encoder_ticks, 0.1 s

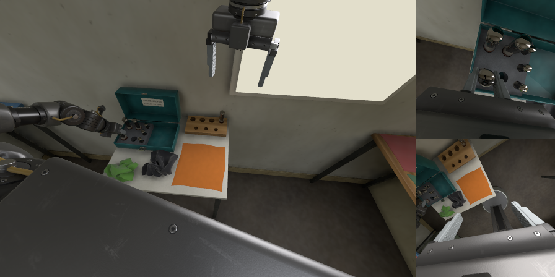R joints 152 -15 -130 86 -27 62 -154, 451 75 533, 0 0 -100, 0 -100 0, 110. L joints 50 84 -88 92 -28 -13 107, 425 644 90, 41 10 -91, 25 -97 0, 31. Torso joints 877. Base. Head 20 55. Camera 118 25 742, 54 20 -82, 34 -94 0
3772,1874,568,3021,1738,2753,296,110,2612,3001,1045,3089,1734,1902,3260,31,877,0,0,2048,2275,2673

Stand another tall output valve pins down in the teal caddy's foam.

3772,1874,568,3021,1738,2753,296,110,2605,2994,1042,3081,1744,1903,3258,29,877,0,0,2048,2276,2673
